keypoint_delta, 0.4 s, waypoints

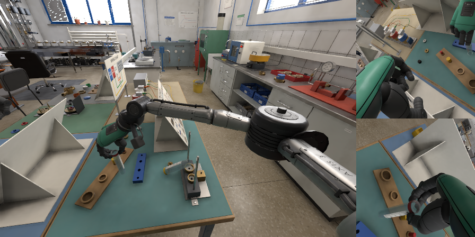R -222 367 338, -11 96 24, -95 -3 -31, 15, tips 15 32 124, 24 64 125, 6 60 124, -10 41 57, -22 41 53. L -452 192 259, 1 100 1, -38 1 -93, 20, tips 16 -22 107, 17 -71 108, 6 -43 74, -10 -40 66, -21 -39 59. Base. Head -8 29. Camera 540, 0 54 84, 100 -1 0

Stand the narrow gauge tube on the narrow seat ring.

R599488493493499494520501505t503516495i498488496m500495498r500501499l500501499 L500500500497500495501500504t500500500m500500499r500500499l499500500 B500500500
